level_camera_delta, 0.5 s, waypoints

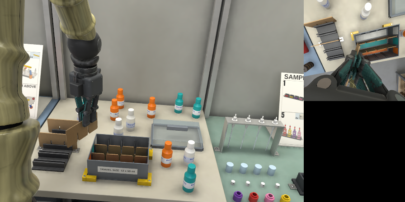R -162 464 732, 0 100 -1, 86 0 -51, 2. Camera 639, 3 47 88, 100 -7 0

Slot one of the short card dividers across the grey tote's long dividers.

R546507514500447500498
